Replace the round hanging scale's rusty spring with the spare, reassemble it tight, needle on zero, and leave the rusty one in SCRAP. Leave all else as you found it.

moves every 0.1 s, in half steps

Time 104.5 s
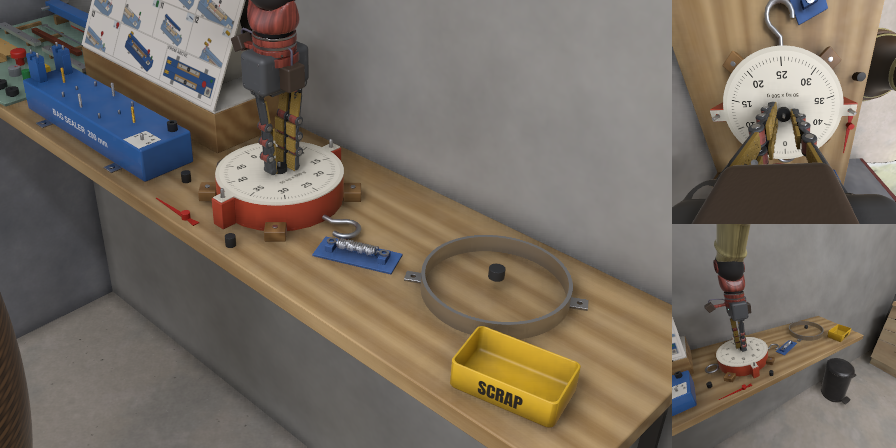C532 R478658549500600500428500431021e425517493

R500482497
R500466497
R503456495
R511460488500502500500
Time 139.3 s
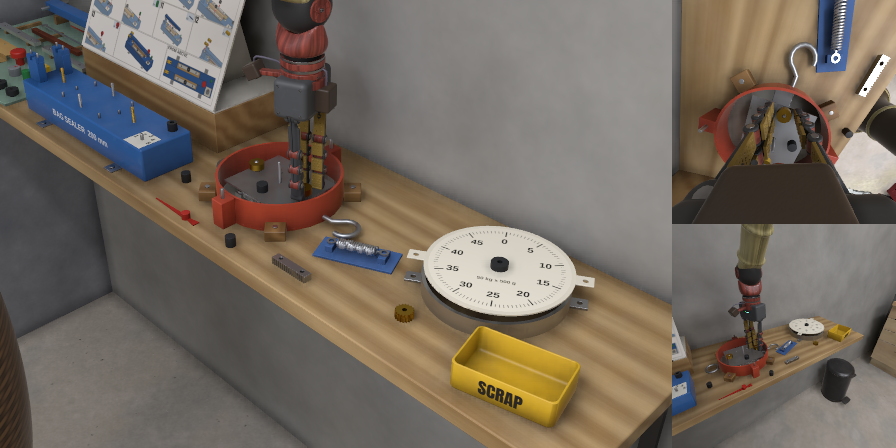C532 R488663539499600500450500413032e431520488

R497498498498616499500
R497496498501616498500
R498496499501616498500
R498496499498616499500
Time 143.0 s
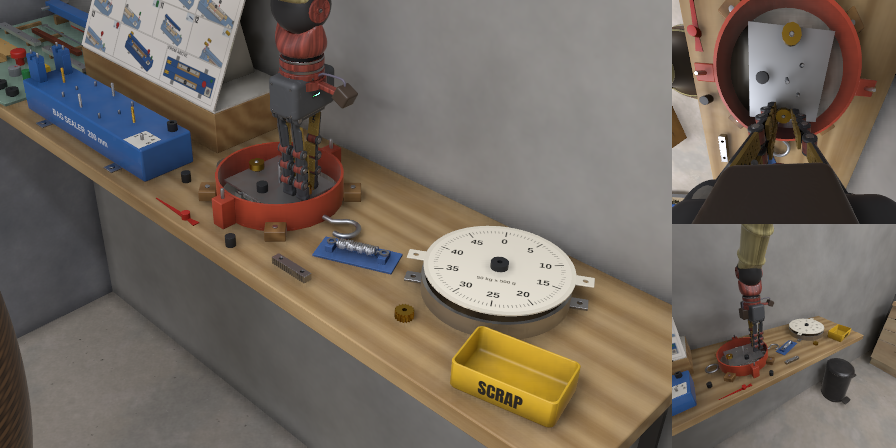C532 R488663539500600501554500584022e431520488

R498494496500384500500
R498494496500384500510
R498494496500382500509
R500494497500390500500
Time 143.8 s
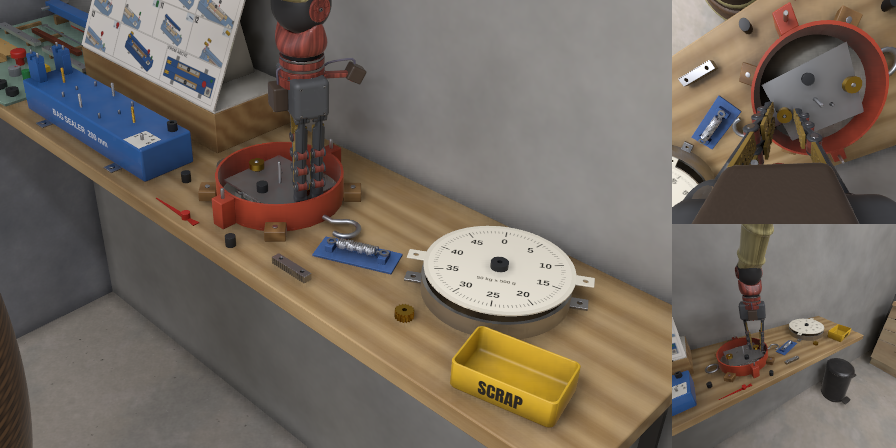C532 R488662539500600500473500596031e431520488

R500496500500612497500
R498496499498616499500
R498496499500616500500
R498496499500618500500
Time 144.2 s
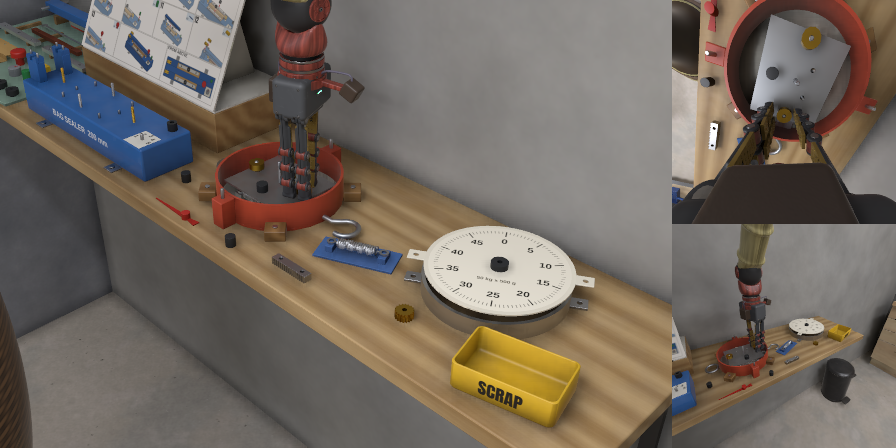C532 R488662539500600500553500585031e431520488

R498496499498618499500
R498496499498616499500
R498498499498616499500
R498498499500616500500
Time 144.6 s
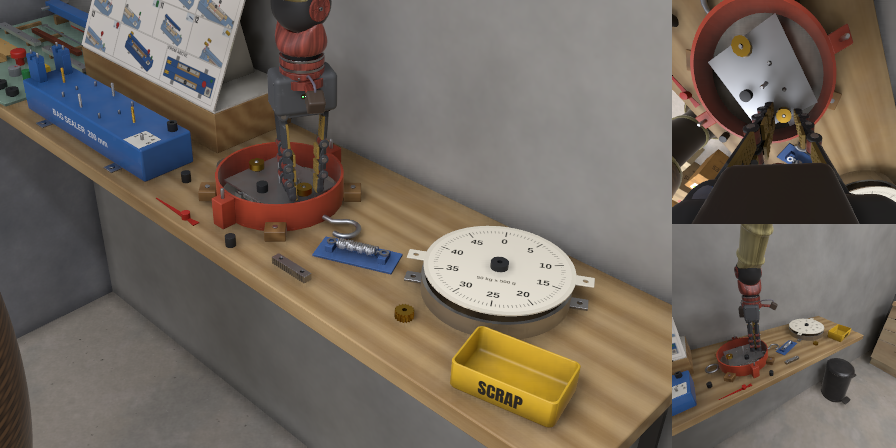C532 R488662539500600500598500519031e431520488

R498496499500616500500
R500496497498618499500
R498496499498618499500
R497496498498616499500
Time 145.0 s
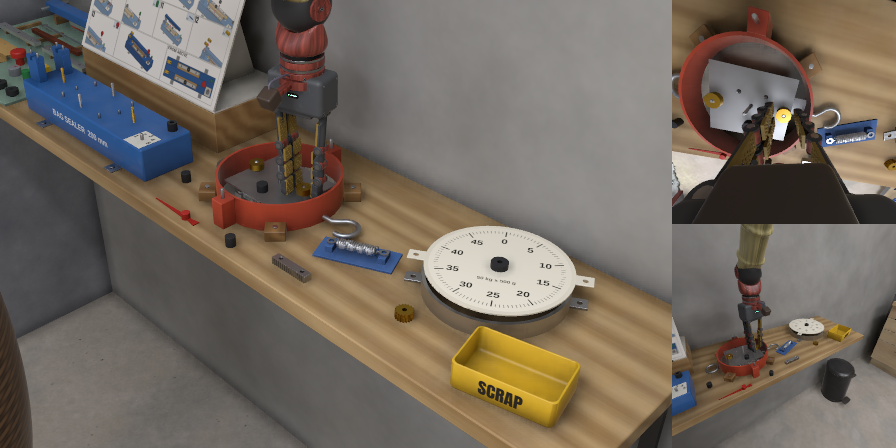C532 R488662539500600500580500440031e431520488

R497496498501616498500
R498496499501616498500
R498496499500616500500
R498496499500616500500
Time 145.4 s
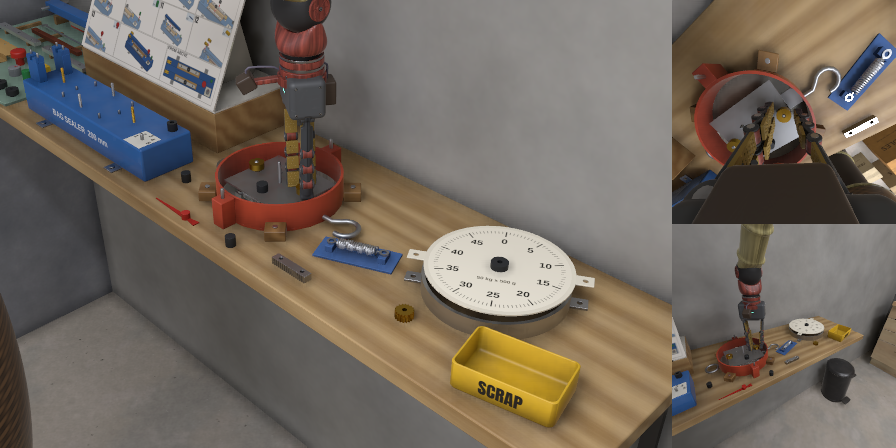C532 R488662539500600500511500401031e431520488

R498498499498618499500
R498498499498618499500
R498496499500616500500
R498496499500616500500
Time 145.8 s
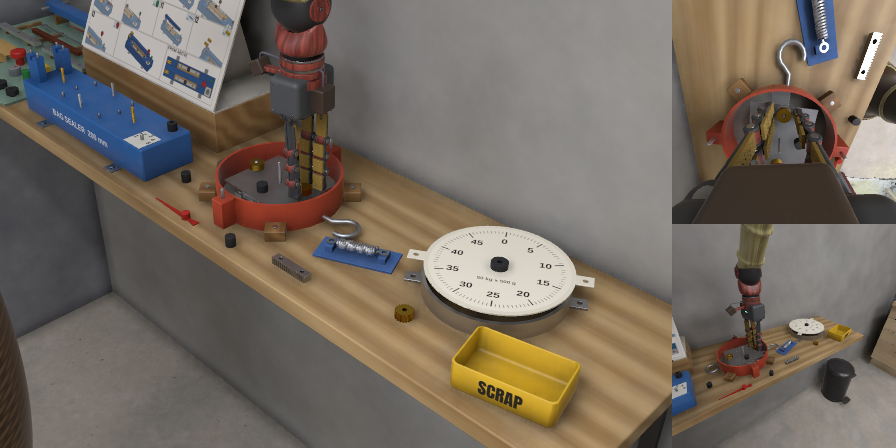C532 R488662539500600500434500425031e431520488

R500496497500616500500
R498496499498616499500
R498496499498616499500
R498496499500616497486
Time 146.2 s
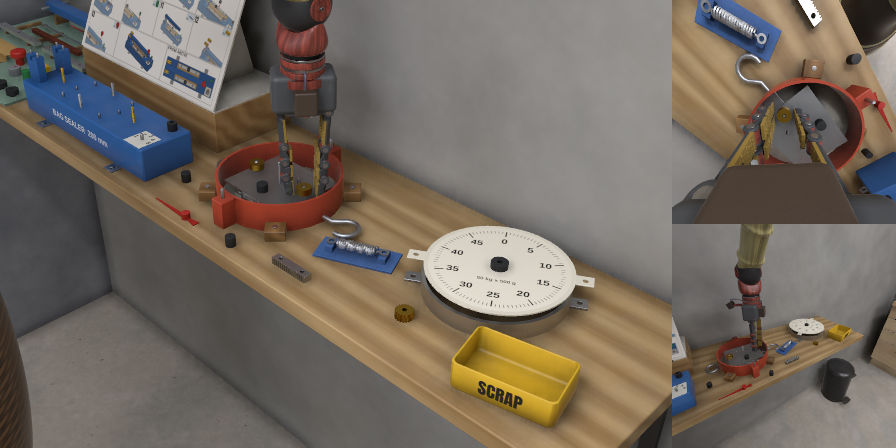C532 R488662539500600500400500498031e431520488

R497498498501618498500
R497496498500610500500
R498496499500570500500
R500496500500528500500
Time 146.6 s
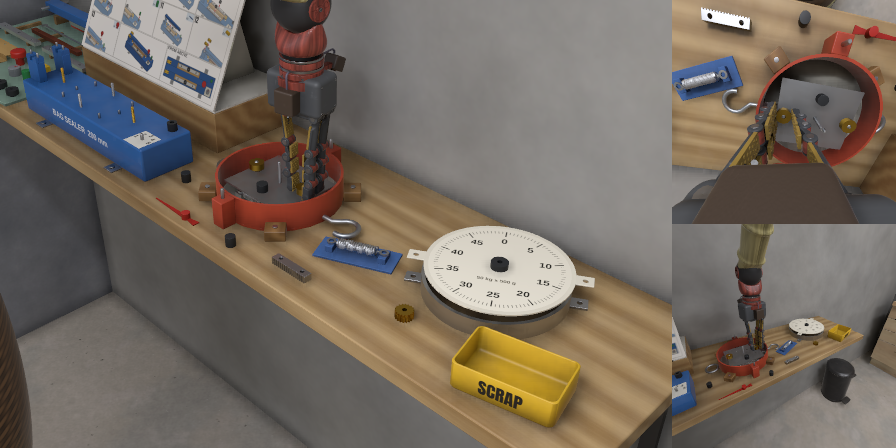C532 R488662539500600500418500557023e431520488

hold
hold
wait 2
R501496498501454498500
R501496498501408498500
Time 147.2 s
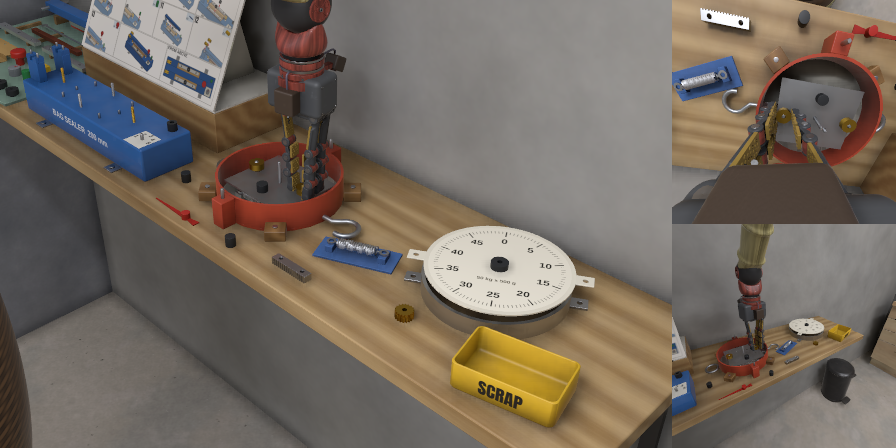C532 R488662539499600500413499549022e431520488

R500496497501382498500
R501496498500380500500
R500496500500382500500
R500496500502384501500
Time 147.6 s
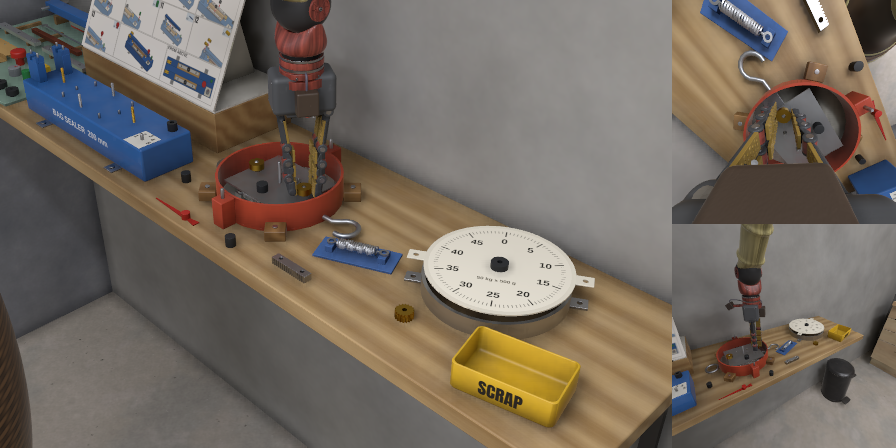C532 R488662539500600500405500469022e431520488

R500496500502382501500
R498496499502382501500
R498496499500384500500
R498496499502384501500
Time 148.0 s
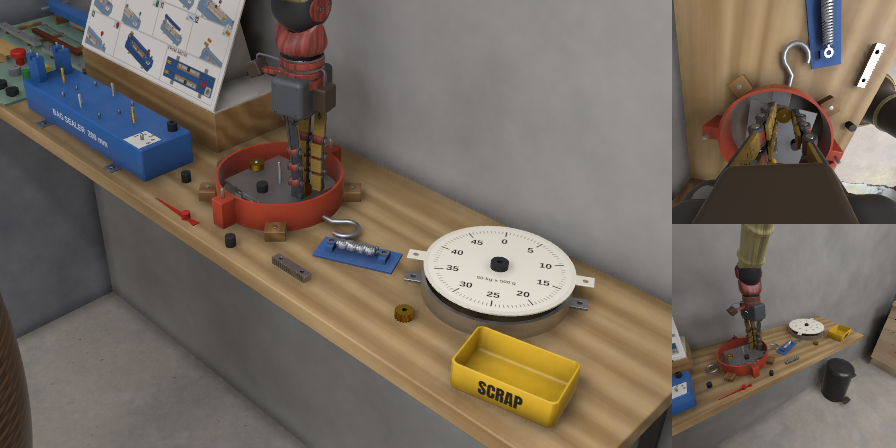C532 R488662538500600500459500409022e431520488

R498496499502382501500
R498498499502382501500
R498498499502384501500
R497498498502384501500
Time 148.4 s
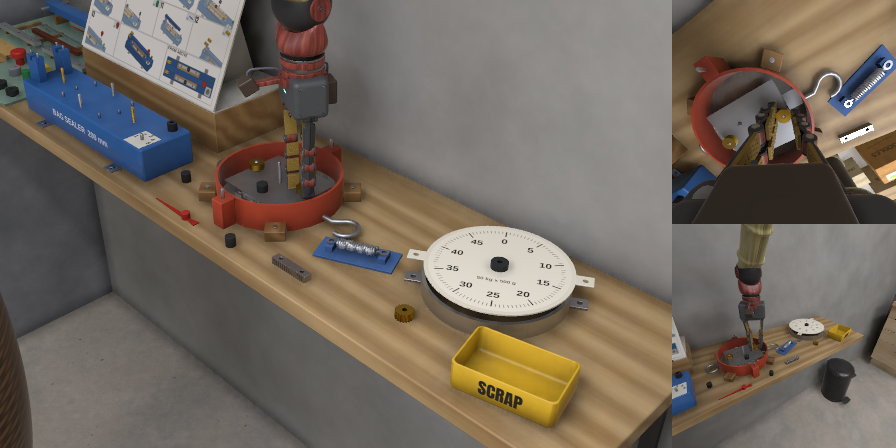C532 R488662539500600500539500408022e431520488

R497498498502384501500
R497498498500382500500
R497498498500382500500
R497498498502384501500
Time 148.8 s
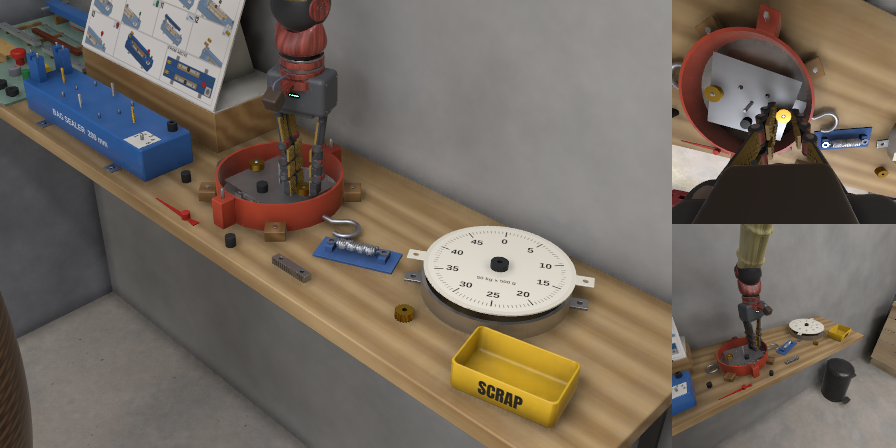C532 R488662539500600500594500467022e431520488

R497498498502384501500
R497498498500384500500
R497498498500382500500
R498498496499382502500
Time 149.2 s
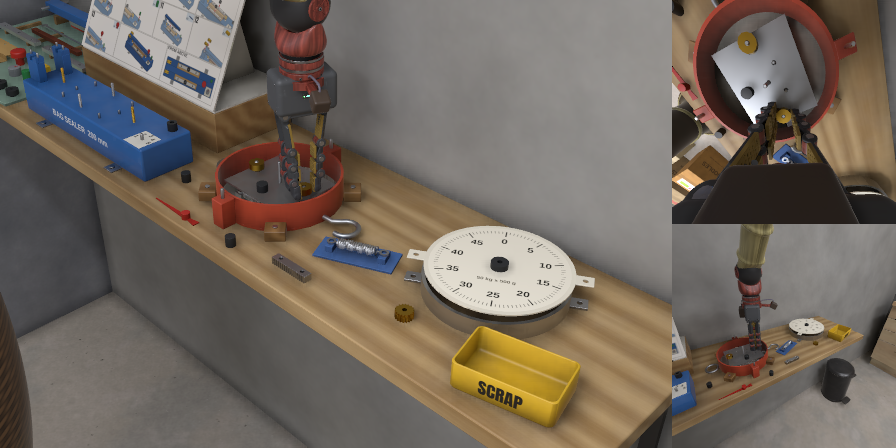C532 R488662539500600500588500547022e431520488

R498498496500384500500
R498498496500384500500
R498498496500384500500
R498498496500382500510
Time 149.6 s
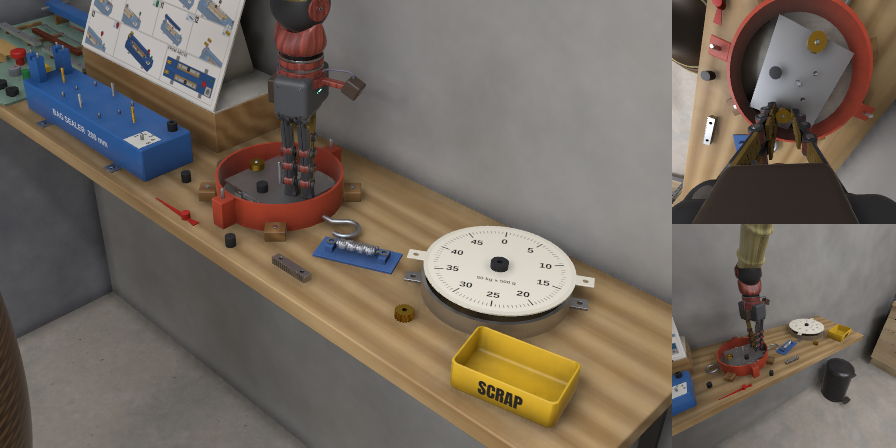C532 R488662539500600500526500597022e431520488

R498498496500382500500
R500498497500390500500
R500498497500430500500
R500498497500480500500
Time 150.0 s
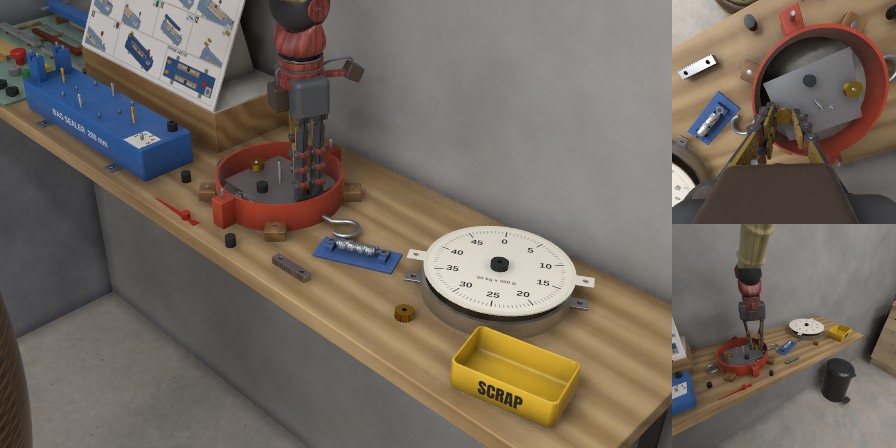C532 R488663539500600500456500590029e431520488

R498496499500542500500
R498496499500588500500
R500496500500612500500
R500496500498618499500
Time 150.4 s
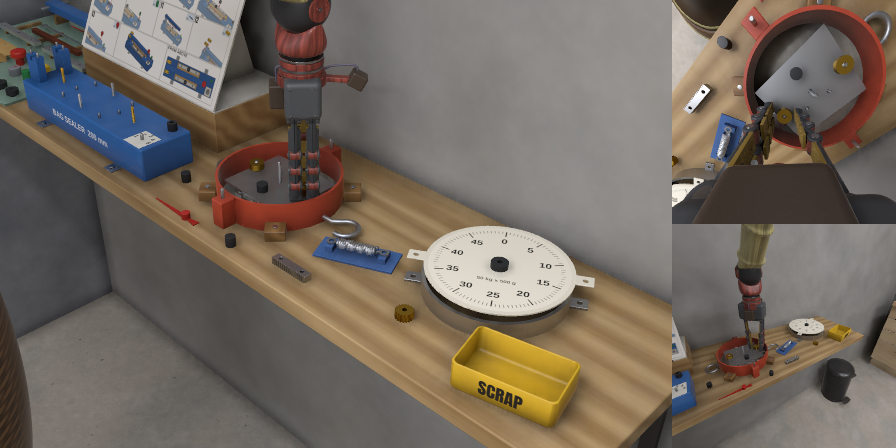C532 R488663539500600500504500600032e431520488

R498496499498618499500
R498496499498618499500
R498496499501618498500
R498496499501618498500
